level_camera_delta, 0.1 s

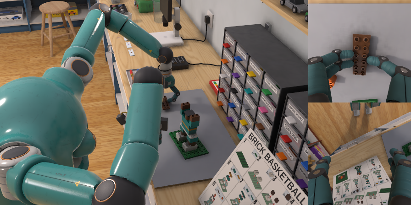R -16 678 730, 0 100 1, 18 -1 98, 126, tips 0 -75 146, 12 74 147, -12 74 147. L 38 935 1356, 0 100 1, 99 0 16, 25, tips 0 23 129, 12 -19 130, -12 -19 130. Base. Camera 955, 0 57 82, 100 1 0

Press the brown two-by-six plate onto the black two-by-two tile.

R500500500 L504463486500498500485t500496499i500502499m500504499 B500500500
